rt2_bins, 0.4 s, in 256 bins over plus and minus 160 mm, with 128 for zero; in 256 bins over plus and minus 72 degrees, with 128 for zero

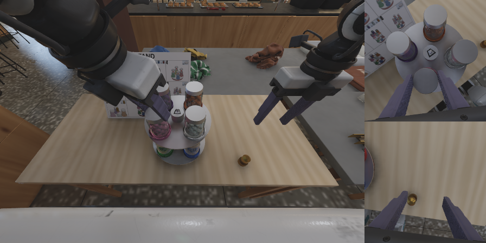R 383 -284 189, 0 0 -100, 0 -100 0, 76. L 352 69 266, 31 -18 -93, -50 -87 0, 53. Base. Head 0 53. Camera 143 0 495, 61 0 -80, 0 -100 0

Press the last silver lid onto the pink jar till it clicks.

0 128 128 128 128 128 128 104 128 128 133 128 128 128 170 128 128 128 128 128
